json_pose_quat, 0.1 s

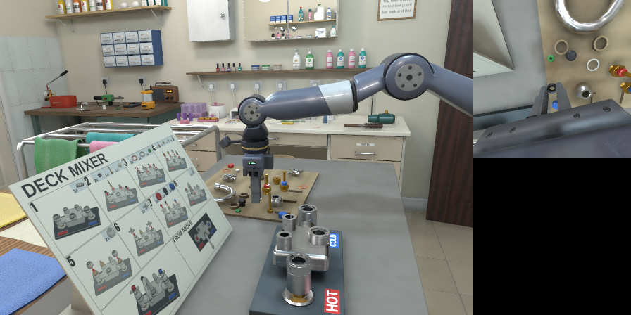R 724 119 61, 0 0 -100, 16 -99 0, 18. Base. Camera 480 931 416, 33 -90 -28, -94 -33 -4
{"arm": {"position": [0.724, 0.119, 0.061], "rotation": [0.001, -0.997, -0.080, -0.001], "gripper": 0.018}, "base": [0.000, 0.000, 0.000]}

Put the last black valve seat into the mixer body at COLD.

{"arm": {"position": [0.685, 0.147, 0.100], "rotation": [0.000, -0.996, -0.093, 0.000], "gripper": 0.000}}
